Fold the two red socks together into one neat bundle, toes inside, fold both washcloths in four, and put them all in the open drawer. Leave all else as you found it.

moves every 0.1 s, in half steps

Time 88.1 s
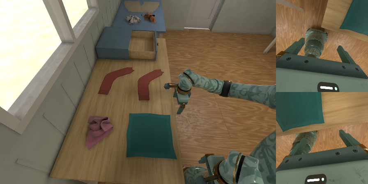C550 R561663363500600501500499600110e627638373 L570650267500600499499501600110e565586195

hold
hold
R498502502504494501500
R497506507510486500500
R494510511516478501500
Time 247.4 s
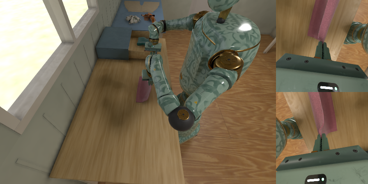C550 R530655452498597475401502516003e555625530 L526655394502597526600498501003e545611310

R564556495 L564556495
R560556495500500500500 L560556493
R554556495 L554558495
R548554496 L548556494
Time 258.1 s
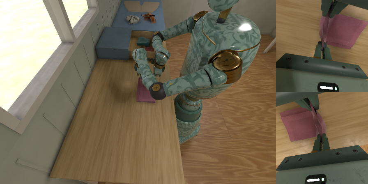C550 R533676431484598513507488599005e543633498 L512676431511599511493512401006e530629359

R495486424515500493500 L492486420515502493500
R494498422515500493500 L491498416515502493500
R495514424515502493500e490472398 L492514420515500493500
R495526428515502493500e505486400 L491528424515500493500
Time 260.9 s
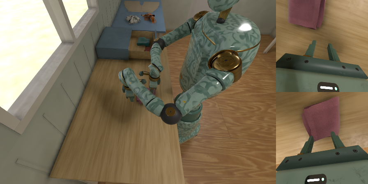C550 R525682408495600503506498600058e542632473 L493674381509599509502509400040e539625324

R474506582475502494500 L423460445486486513500
R476506573477500496500 L430462447486488513500
R483506556483500495500 L446472461490490510500
R488504537489500496500 L465482474493494507500
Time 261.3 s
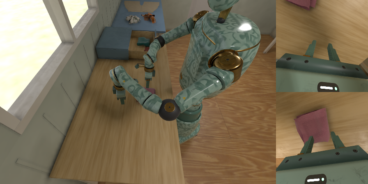C550 R521683421499599487507513599058e546638494 L480667371502600501510501400040e536618325

R495502517 L483492487
hold
R500500500500500500500 L500500500
hold
hold
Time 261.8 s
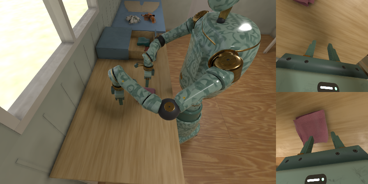C550 R520683423500599486507514599058e547639497 L479666370500600500510500400040e536618325

R500502500500500500503
R499510496
R499522494
R497536492500502500500
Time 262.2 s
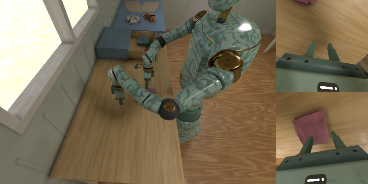C550 R520687422500599486507514599061e547640496 L479666370500600500510500400040e536618325

R496544491
R499548492
R499546496
R500540500
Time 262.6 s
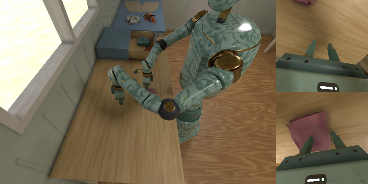C550 R519696421500599486508514599061e550645493 L479666370500600500510500400040e536618325

R502530500
R502520498
R500512498
R500510498
